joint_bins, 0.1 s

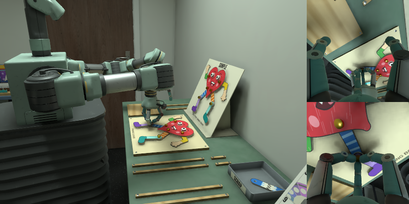R joints 93 0 -104 85 -113 90 63, 471 83 15, 1 1 -100, -99 10 -1, 9, tips 0 -13 131, 11 7 131, -10 6 131. L joints 77 33 -63 88 132 -140 -88, 554 211 96, 0 0 -100, 98 -21 0, 142, tips 0 79 146, 68 -39 147, -68 -39 147. Torso joints 294. Base. Camera 118 -885 477, 33 89 -32, 94 -35 0

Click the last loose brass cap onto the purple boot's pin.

128 128 128 129 128 128 129 0 128 128 128 128 128 128 128 128 128 128 128 128 128 128 128 128 255 128 128 128 128 128 128 128 128 128 128 128 128 128
